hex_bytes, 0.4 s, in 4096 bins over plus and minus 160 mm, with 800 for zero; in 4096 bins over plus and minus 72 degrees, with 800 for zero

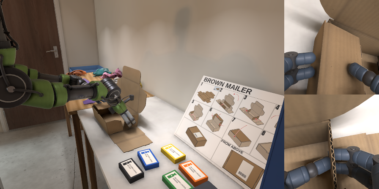R -56 414 768, 48 87 9, 40 -12 -91, 0, tips 0 -7 127, 12 7 130, -12 6 131. L -190 379 933, 74 67 7, 45 -41 -79, 46, tips 0 33 130, 12 -30 131, -12 -31 130. Base. Camera 1222, 0 32 95, 100 1 0

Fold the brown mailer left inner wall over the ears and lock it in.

7F880080B800800800FFF8008008008008008008008008007F880A7FE800800800C168007DF7F780080080080080F807800800800
